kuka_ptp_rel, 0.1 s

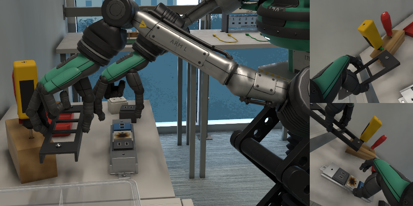R joints 56 28 -66 114 20 -101 79, 473 -41 93, 1 0 -100, 97 -23 1, 62, tips 15 8 125, 23 85 126, 6 86 125, -10 40 66, -21 39 60. L joints 51 21 -34 91 30 -83 20, 607 108 132, -1 0 -100, -97 24 0, 51, tips 15 -14 124, 24 -80 125, 7 -80 125, -10 -43 56, -22 -42 51. Torso joints 258. Base. Camera 690 822 394, -31 -90 -30, -94 33 -1

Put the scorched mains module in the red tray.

L: GRIP(35.9)
